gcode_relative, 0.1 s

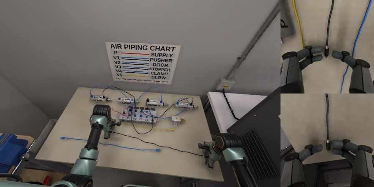R 352 -344 17, 0 0 -100, 99 -14 0, 21, tips 0 -20 130, 12 19 130, -12 19 131. L 444 231 17, 0 0 -100, -100 6 0, 21, tips 0 20 130, 12 -19 131, -12 -19 131. Base. Camera 130 7 769, 66 7 -75, 10 -100 0

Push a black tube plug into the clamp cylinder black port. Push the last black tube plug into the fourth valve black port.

T1 G91 G1 X0.5 Y0.7 Z-5.1 A0.0 B0.0 C0.0 S21.7
T2 G91 G1 X0.1 Y-0.2 Z-5.7 A0.0 B0.0 C0.0 S21.1
